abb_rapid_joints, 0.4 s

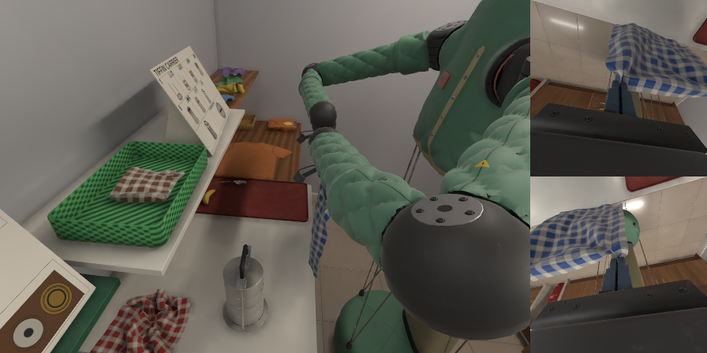R joints 67 37 -91 132 -99 90 -85, 434 -33 304, -26 0 -97, 0 -100 0, 1. L joints 83 54 -109 137 84 -78 83, 436 177 306, -27 -1 -96, 0 -100 1, 2. Torso joints 932. Base. Camera 574 843 827, 9 -84 -54, -99 -12 2
T_ROB_R: MoveAbsJ [66.6,36.5,-90.7,132.1,-99.3,90.3,-84.5], vmax, fine, tool0;
T_ROB_R: g_MoveTo 1.5;
T_ROB_L: MoveAbsJ [83.2,53.6,-108.8,136.8,84.4,-77.7,83.2], vmax, fine, tool0;
T_ROB_L: g_MoveTo 2.1;
Set_torso [931.9];
Set_base [0.0,0.0,0.0];

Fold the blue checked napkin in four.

T_ROB_R: MoveAbsJ [63.8,36.5,-91.2,131.0,-94.7,89.4,-85.6], vmax, fine, tool0;
T_ROB_R: g_MoveTo 0.0;
T_ROB_L: MoveAbsJ [81.2,52.8,-110.1,135.6,89.7,-77.7,81.5], vmax, fine, tool0;
T_ROB_L: g_MoveTo 2.8;
Set_torso [931.1];
Set_base [0.2,0.0,0.0];
